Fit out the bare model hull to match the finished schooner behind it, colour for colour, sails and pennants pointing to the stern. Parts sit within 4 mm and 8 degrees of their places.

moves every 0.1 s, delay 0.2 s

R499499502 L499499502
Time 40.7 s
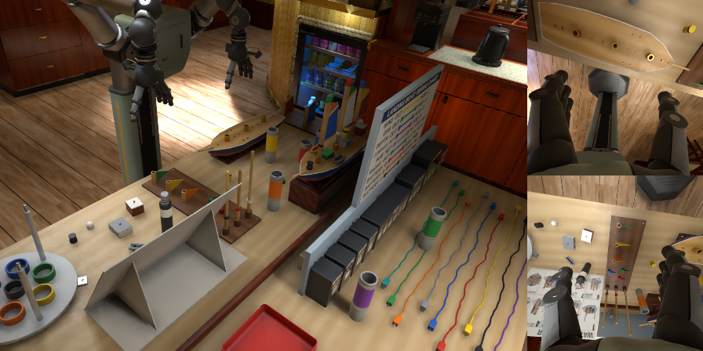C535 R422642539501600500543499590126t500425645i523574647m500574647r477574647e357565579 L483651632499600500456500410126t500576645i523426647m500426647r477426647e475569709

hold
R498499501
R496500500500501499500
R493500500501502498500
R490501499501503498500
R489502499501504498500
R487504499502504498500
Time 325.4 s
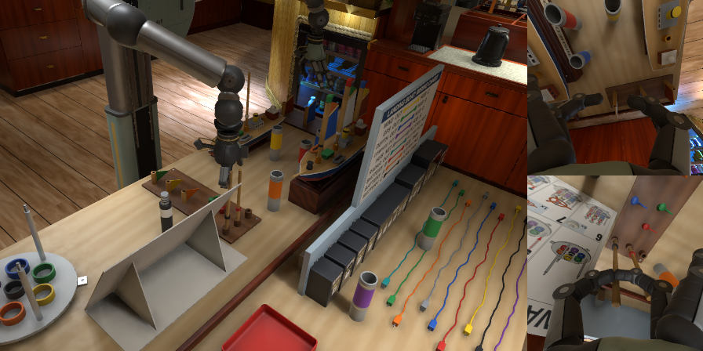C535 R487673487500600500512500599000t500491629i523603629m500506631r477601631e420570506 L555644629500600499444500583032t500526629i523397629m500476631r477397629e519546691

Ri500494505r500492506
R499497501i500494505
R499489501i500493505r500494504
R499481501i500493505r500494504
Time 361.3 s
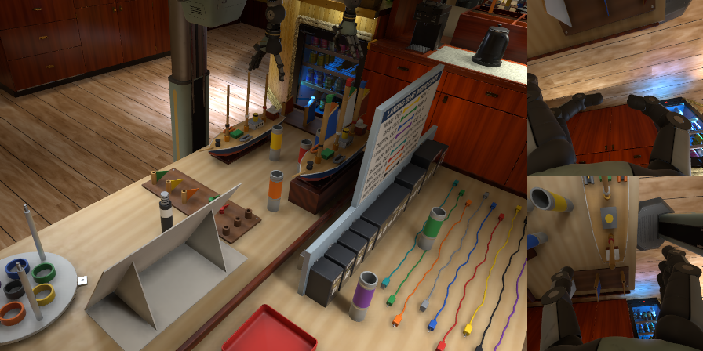C535 R514648654495600502421495561126t500426645i523574647m500573646r477574647e469546607 L603644724500600499444500583032t500526629i523397629m500476631r477397629e567546786

R520530539499500498500t500508500i500490500m500489500r500490500e541519528
R520530538t500506500i500489500m500489500r500489500
R519529538t500505500i500489500m500489500r500489500
R518529538500500498500t500506499i500489500m500489500r500489500
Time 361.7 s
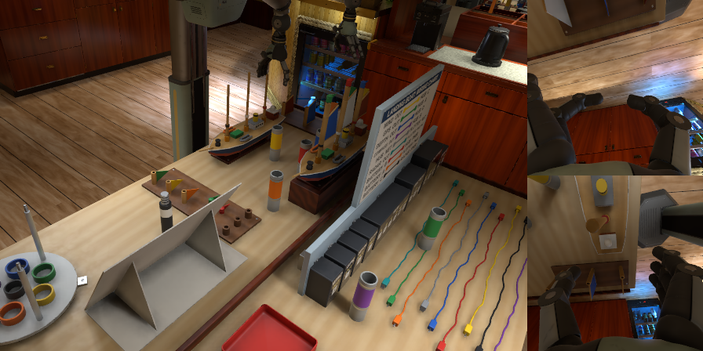C535 R523661670496600501420496560102t500439646i523559647m500559647r477560647e486553617 L603644724500600499444500583032t500526629i523397629m500476631r477397629e567546786

R519529537t500507499i500489500m500488500r500489500
R519529537499499498500t500508499i500489500m500488500r500489500
R518530535t500509500i500488500m500488500r500489500
R516530532t500509500i500488500m500488500r500488500e519523534
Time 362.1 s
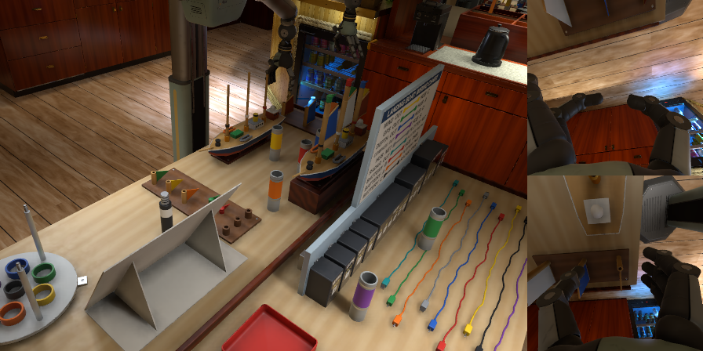C535 R532674686498600501420498560083t500445645i523546647m500546647r477547647e500564632 L603644725500600499444500583032t500526629i523397629m500476631r477397629e567546786

R511528523500500498500t500510500i500488500m500488500r500488500e513519527
R506524513t500510500i500489500m500490500r500488500e508518518
R501514505t500510500i500495500m500495500r500495500
Rt500510500i500495500m500496500r500495500
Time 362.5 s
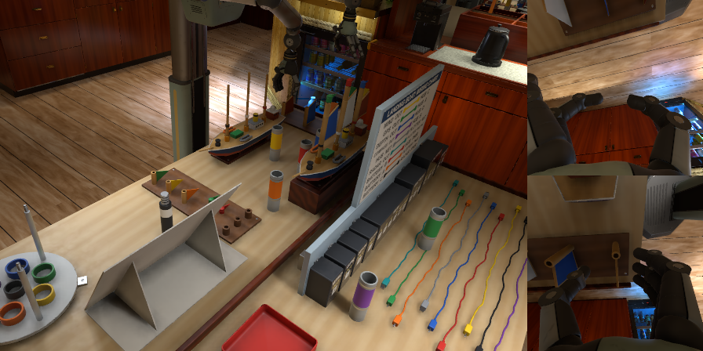C535 R539688700499600500420499560060t500454645i523533647m500532647r477533647e508574647 L603644725500600499444500583032t500526629i523397629m500476631r477397629e567546786

Rt500511500
Rt500505500i500499500m500499500r500498500
Rt500504499i500497499m500497499r500497499
Rt500502500i500500499m500499500r500499500
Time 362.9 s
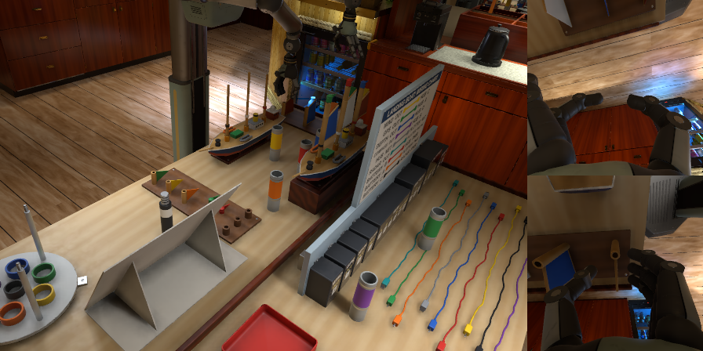C535 R540691701500600500420500560043t500465645i523526647m500526647r477526647e509577649 L603644724500600499444500583032t500526629i523397629m500476631r477397629e567546786

Rt500505500
R499499499t500505500i500501500m500501500r500501500
Rt500504499i500498500m500499499r500498499
Rt500501500i500500501m500501500r500501500
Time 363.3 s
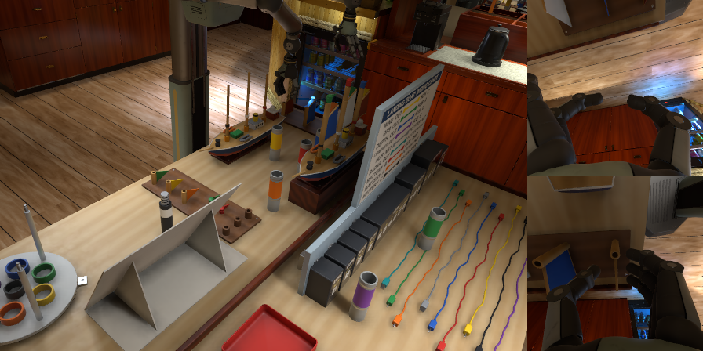C535 R540691702500600500420500560037t500469645i523525646m500524647r477524647e509577649 L603644725500600499444500583032t500526629i523397629m500476631r477397629e567546786

Rt500501500r500501500
hold
R499504502t500501500
R500512506
R500519506
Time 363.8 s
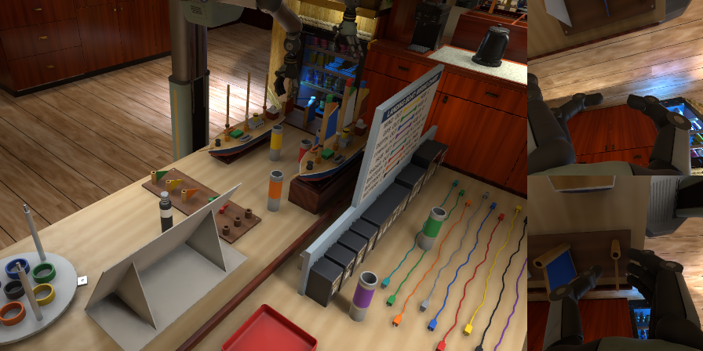C535 R540691701500600500420500560035t500473645i523525647m500525647r477525647e508577649 L603644725500600499444500583032t500526629i523397629m500476631r477397629e567546786

R500522503e498525502
R499522501e497527500
R498519499
R498512499
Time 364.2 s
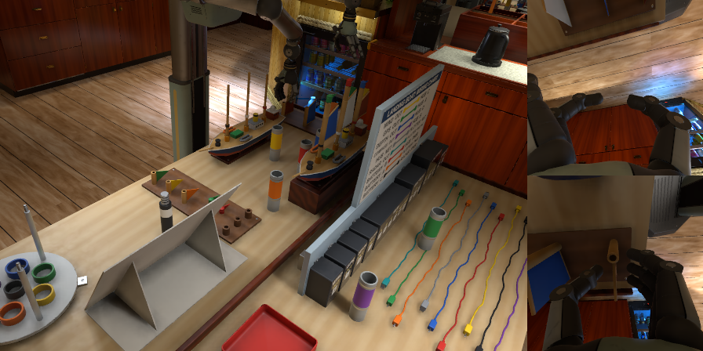C535 R541700704499600500420500560034t500473645i523525647m500525647r477525647e509584652 L603644725500600499444500583032t500526629i523397629m500476631r477397629e567546786

hold
hold
hold
hold
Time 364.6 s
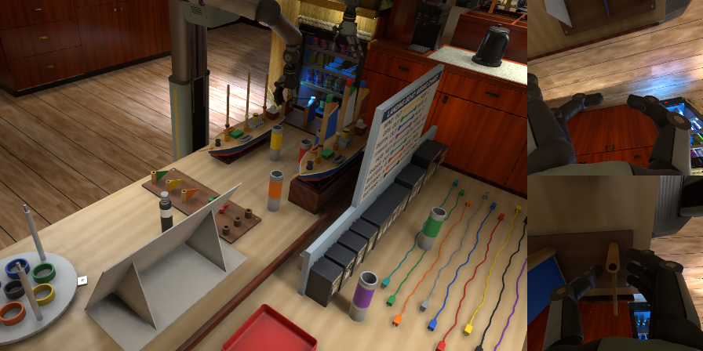C535 R541705703500600500420500560034t500473645i523525647m500525647r477525647e508590652 L603644724500600499444500583032t500526629i523397629m500476631r477397629e567546786

Rt500503500i500496500m500497500r500497500
Rt500505500i500494500m500495500r500495500
hold
Rt500505500i500494500m500495500r500495500
Rt500505500i500494500m500495500r500495500
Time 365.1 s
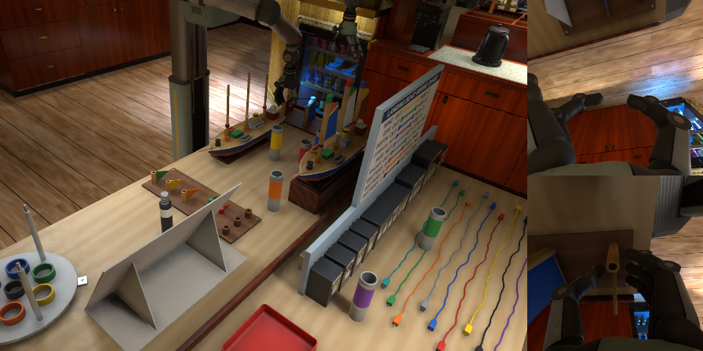C535 R541705703500600500420500560029t500476645i523521647m500522647r477522647e508589652 L603644725500600499444500583032t500526629i523397629m500476631r477397629e567546786

Rt500505500i500494500m500495500r500495500
Rt500505500i500494499m500495500r500495500
Rt500505500i500494499m500495500r500495500
Rt500504500i500494500m500495500r500495500
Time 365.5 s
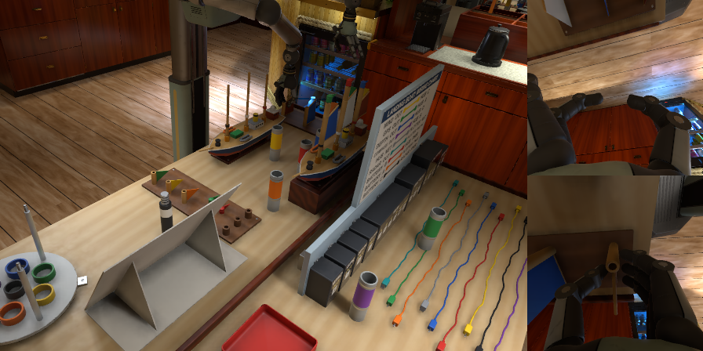C535 R541705703500600500420500560018t500481645i523515647m500517647r477517647e508589652 L603644725500600499444500583032t500526629i523397629m500476631r477397629e567546786

Rt500505500m500495500r500495500
Rt500505500i500498500m500495500r500495500
Ri500501499m500495500r500495500
Rt500499500m500495500r500495500
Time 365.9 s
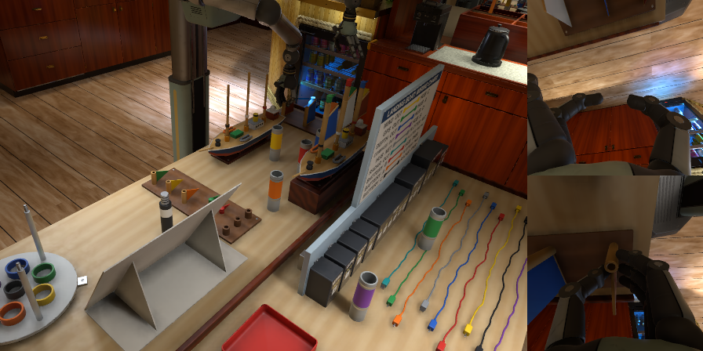C535 R541705703500600500420500560008t500486645i523510647m500511647r477511647e508589652 L603644725500600499444500583032t500526629i523397629m500476631r477397629e567546786

Rm500495500r500495500
Rt500504498i500496499m500499499r500499499
Rt500509497i500494499m500498498r500498498
Rt500512495i500493498m500497497r500497497
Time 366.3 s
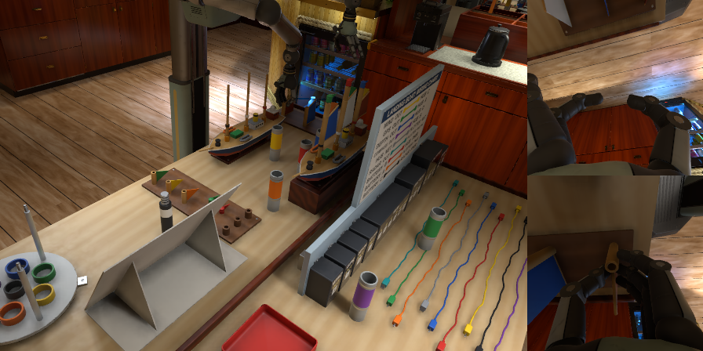C535 R541705703500600500420500560002t500486645i523511646m500506647r477506647e508589652 L603644725500600499444500583032t500526629i523397629m500476631r477397629e567546786

Rt500510496i500493498
hold
hold
R499495500i500493497
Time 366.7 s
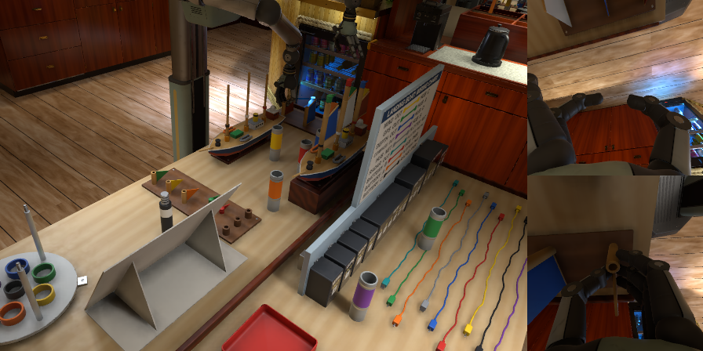C535 R541705703500600500420500560000t500489644i523510647m500506645r477506645e508589652 L603644725500600499444500583032t500526629i523397629m500476631r477397629e567546786

R499488500r500497499
R499482500
R498478500
R498477499
